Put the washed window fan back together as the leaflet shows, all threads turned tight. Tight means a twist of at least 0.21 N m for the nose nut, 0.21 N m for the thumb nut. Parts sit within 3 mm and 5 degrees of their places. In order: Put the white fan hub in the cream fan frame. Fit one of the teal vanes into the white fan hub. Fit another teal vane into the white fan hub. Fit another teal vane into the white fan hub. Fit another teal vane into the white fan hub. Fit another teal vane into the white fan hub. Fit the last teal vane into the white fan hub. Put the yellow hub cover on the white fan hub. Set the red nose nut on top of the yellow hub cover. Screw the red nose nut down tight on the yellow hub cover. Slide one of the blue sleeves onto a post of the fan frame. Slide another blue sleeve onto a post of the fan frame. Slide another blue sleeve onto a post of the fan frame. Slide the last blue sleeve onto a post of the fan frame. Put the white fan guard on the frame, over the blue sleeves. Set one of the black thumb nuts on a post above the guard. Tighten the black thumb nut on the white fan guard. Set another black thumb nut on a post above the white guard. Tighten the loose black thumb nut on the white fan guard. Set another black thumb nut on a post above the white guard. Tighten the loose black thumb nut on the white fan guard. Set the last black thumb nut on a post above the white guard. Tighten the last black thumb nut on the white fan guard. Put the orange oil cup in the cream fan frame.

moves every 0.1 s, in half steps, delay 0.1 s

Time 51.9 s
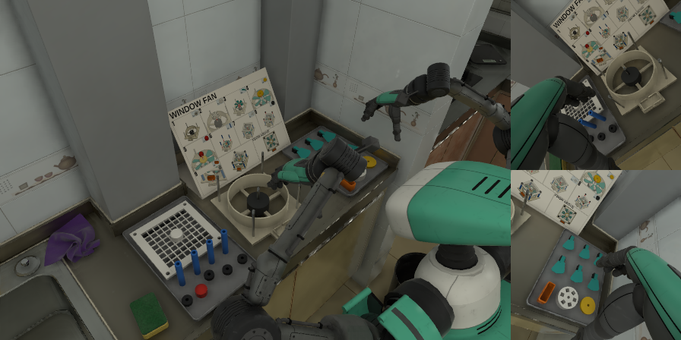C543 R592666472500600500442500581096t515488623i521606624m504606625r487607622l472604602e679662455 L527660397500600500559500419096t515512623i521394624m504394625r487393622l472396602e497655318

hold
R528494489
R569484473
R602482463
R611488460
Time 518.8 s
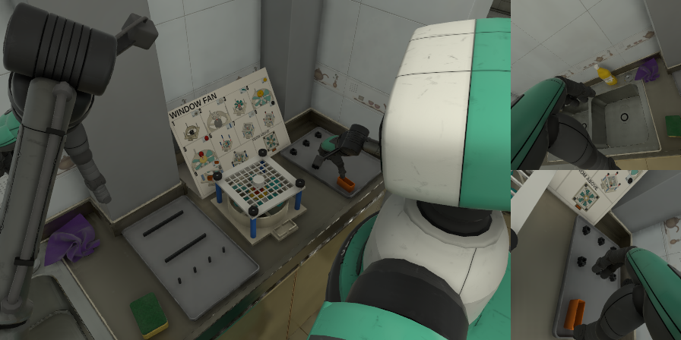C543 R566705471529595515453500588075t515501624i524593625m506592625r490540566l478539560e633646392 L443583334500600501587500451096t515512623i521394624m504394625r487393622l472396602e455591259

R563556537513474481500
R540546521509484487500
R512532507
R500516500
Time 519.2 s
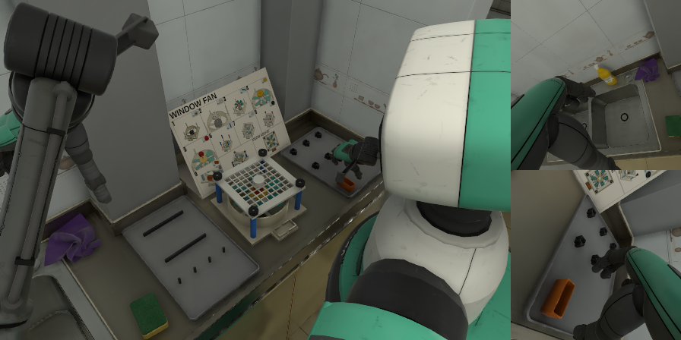C543 R577715478536589527440500580076t515501624i524593625m506592625r490540566l478539560e635644392 L444582334500600501587500451096t515512623i521394624m504394625r487393622l472396602e455591259

hold
hold
R500500500
R500504500
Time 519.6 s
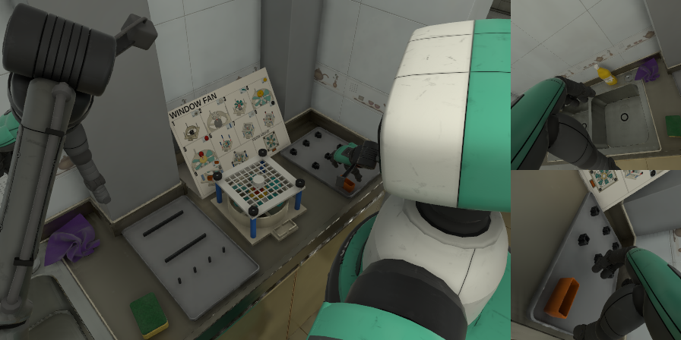C543 R577716478536589527440500580076t515501624i524593625m506592625r490540566l478539560e635644392 L443583334500600501587500451096t515512623i521394624m504394625r487393622l472396602e455591259

R499520498500498500500
R499536498500496500500
R501544498500494500500
R501542498500494500500
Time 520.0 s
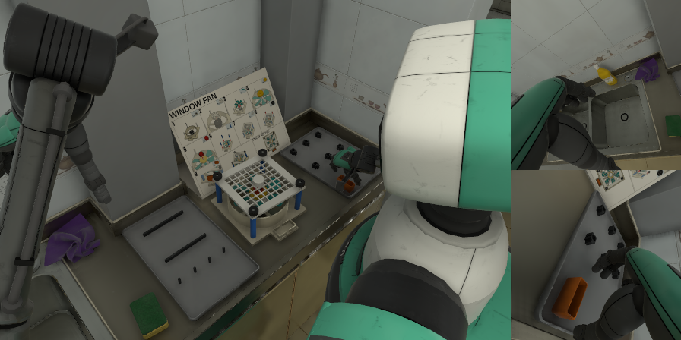C543 R577723477536589528438500578076t515501624i524593625m506592625r490540566l478539560e633646392 L443583334500600501587500451096t515512623i521394624m504394625r487393622l472396602e455591259

R501532498
R500520500
R500510500
hold
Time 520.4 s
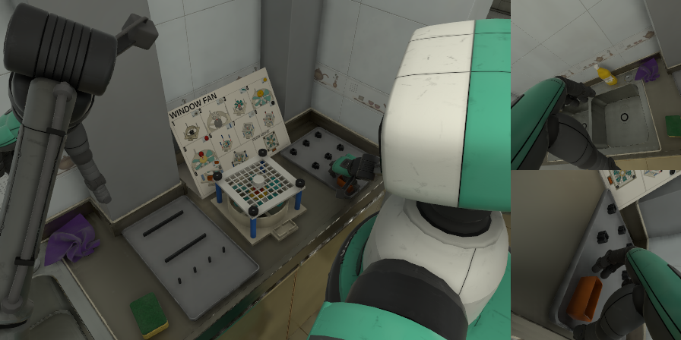C543 R577728477535589529437500577076t515501624i524593625m506592625r490540566l478539560e632648391 L443582334500600501587500451096t515512623i521394624m504394625r487393622l472396602e455591259

hold
Rt500503500i500497500m500497500
Rt500505500i500495500m500495500
Rt500505500i500495500m500495500
Rt500505500i500495500m500495500
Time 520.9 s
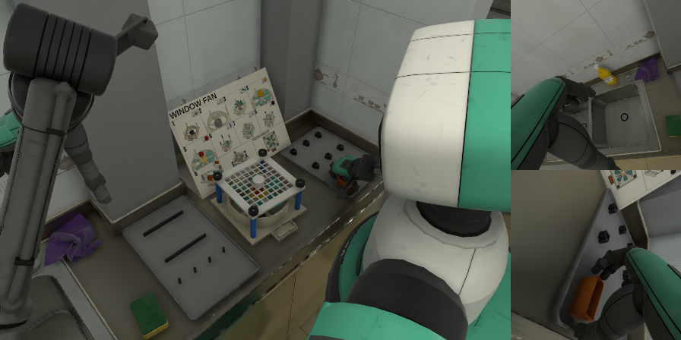C543 R577728477535589529437500577067t515505624i524588625m506588625r490540566l478539560e631648391 L443582334500600501587500451096t515512623i521394624m504394625r487393622l472396602e455591259

Rt500505500i500495500m500495500
Rt500505500i500495500m500495500
Rt500504500i500495500m500495500
Rt500499500i500495500m500495500
